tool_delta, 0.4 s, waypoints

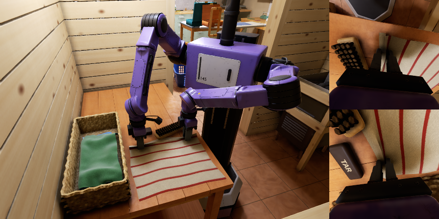R -113 605 640, 0 100 0, 26 0 -96, 14. L 104 605 699, -1 100 0, 26 1 -97, 20. Base. Camera 1418, 0 54 84, 100 0 0

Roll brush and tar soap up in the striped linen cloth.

R500509503499500498498 L500510503499501499483 B500500500
